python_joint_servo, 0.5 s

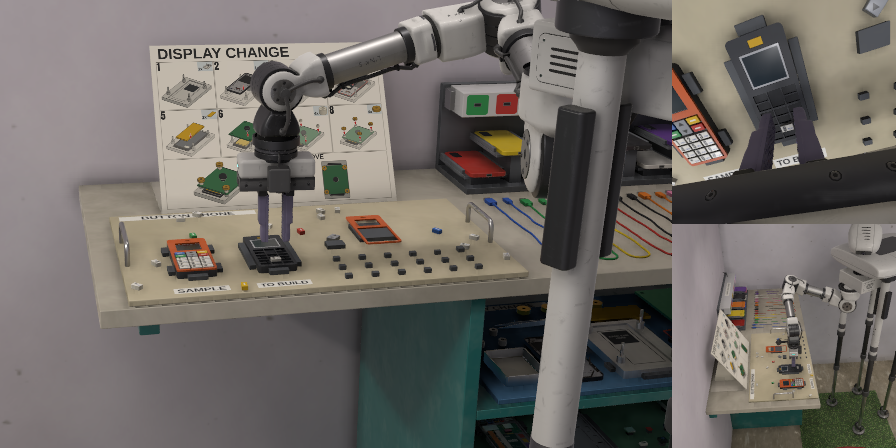R joints 44 108 -100 113 -77 74 98, 688 91 56, 0 0 -100, -54 -84 0, 21. Torso joints 645. Base. Camera -525 1119 633, 68 -65 -33, -68 -73 3
arm.servo_j([0.760, 1.884, -1.747, 1.967, -1.341, 1.296, 1.718])
arm.gripper.move(0.021)
torso.move(0.645)
base.move(0.000, 0.000, 0.000)

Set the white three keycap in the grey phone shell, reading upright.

arm.servo_j([0.742, 1.856, -1.808, 1.613, -1.284, 1.332, 1.834])
